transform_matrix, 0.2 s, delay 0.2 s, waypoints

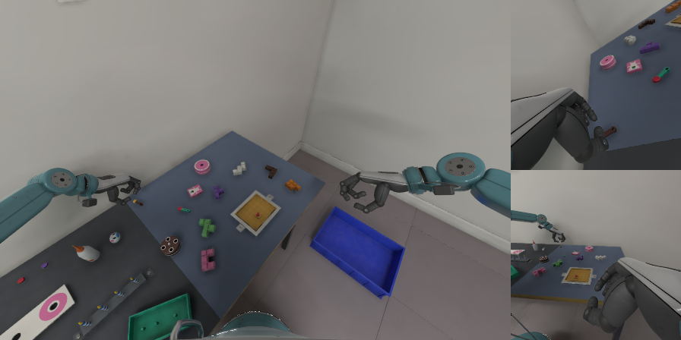R 400 -251 173, -37 53 -77, 82 57 0, 5, tips 18 32 106, 18 61 108, 6 43 74. L 511 439 43, -4 -10 -99, -94 33 0, 6, tips 18 -32 106, 18 -62 108, 7 -43 74. Base. Head 0 48. Camera 139 0 604, 67 0 -74, 0 -100 0
right matrix: -0.437 0.820 -0.370 0.400 0.628 0.573 0.526 -0.251 0.644 -0.003 -0.765 0.173; gripper: 0.005; thumb: 0.018 0.032 0.106; index: 0.018 0.061 0.108; middle: 0.006 0.043 0.074
left matrix: -0.330 -0.943 -0.040 0.511 -0.937 0.332 -0.105 0.439 0.112 0.003 -0.994 0.043; gripper: 0.006; thumb: 0.018 -0.032 0.106; index: 0.018 -0.062 0.108; middle: 0.007 -0.043 0.074
base: 0.000 0.000 0.000
head: 0.000 0.838

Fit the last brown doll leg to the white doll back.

right matrix: -0.437 0.820 -0.371 0.401 0.628 0.573 0.527 -0.250 0.644 -0.002 -0.765 0.173; index: 0.018 0.061 0.107
left matrix: -0.343 -0.939 -0.018 0.515 -0.938 0.343 -0.050 0.446 0.053 0.000 -0.999 0.026; middle: 0.007 -0.044 0.074
head: 0.001 0.838
